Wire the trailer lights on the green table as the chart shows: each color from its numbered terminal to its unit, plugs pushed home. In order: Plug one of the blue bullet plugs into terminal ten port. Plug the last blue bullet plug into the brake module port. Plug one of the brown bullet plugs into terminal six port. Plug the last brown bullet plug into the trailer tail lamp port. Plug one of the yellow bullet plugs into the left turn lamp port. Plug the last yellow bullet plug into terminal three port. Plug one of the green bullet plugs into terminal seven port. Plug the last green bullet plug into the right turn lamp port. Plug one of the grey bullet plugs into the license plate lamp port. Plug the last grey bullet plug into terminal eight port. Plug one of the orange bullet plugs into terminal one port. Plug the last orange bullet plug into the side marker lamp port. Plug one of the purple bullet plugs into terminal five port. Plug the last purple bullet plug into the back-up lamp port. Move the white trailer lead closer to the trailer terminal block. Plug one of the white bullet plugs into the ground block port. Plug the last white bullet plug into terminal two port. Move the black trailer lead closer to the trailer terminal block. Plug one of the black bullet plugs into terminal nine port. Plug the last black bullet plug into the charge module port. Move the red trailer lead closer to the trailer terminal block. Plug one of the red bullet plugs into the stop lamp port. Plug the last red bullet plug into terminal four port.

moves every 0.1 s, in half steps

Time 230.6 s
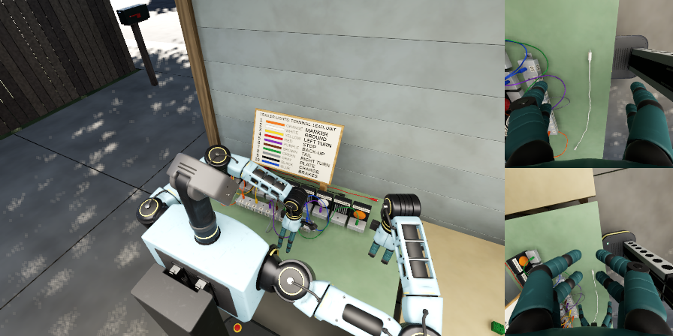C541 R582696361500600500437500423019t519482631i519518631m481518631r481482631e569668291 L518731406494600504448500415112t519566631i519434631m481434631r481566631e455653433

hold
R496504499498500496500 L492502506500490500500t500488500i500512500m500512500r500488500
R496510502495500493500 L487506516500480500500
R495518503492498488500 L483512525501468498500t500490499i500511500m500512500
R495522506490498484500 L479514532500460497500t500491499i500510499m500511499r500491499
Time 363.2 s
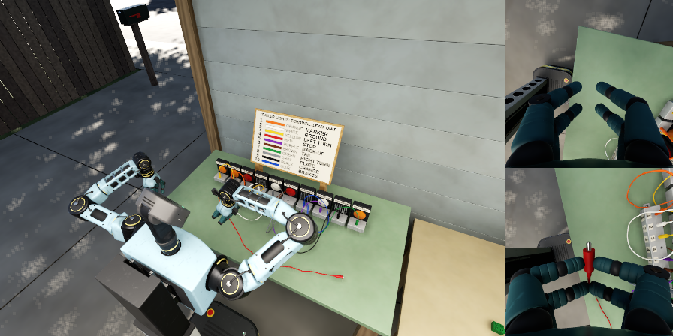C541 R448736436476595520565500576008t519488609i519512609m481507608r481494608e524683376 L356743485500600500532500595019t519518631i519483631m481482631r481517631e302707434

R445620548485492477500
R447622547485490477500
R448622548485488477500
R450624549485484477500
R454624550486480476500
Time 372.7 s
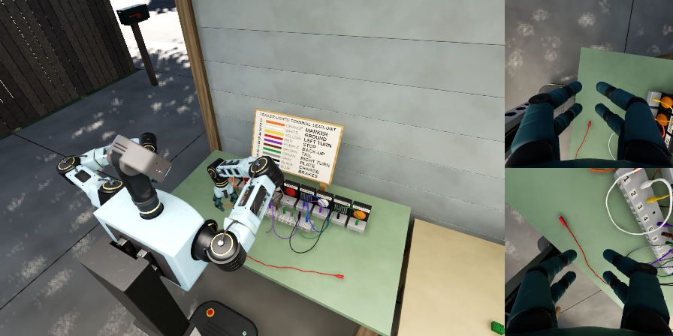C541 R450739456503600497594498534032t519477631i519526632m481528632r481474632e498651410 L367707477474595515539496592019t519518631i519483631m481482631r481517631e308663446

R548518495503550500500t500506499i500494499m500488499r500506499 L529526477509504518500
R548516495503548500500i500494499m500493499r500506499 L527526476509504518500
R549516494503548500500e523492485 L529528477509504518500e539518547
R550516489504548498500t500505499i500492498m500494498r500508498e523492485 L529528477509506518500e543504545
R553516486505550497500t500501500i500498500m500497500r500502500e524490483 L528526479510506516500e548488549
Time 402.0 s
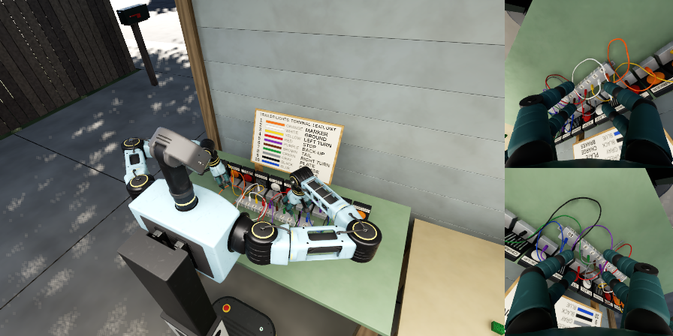C541 R527727437495598520404501473039t519472631i519528631m481528631r481472631e560670356 L446727482521598505473500596040t519528631i519472631m481472631r481528631e359665474

hold
hold
hold
hold
hold
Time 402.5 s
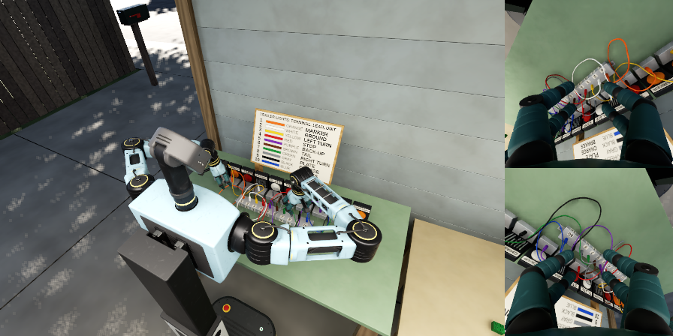C541 R527727437495598520404501473039t519472631i519528631m481528631r481472631e560670356 L447727482521598505473500596040t519528631i519472631m481472631r481528631e359665474

done
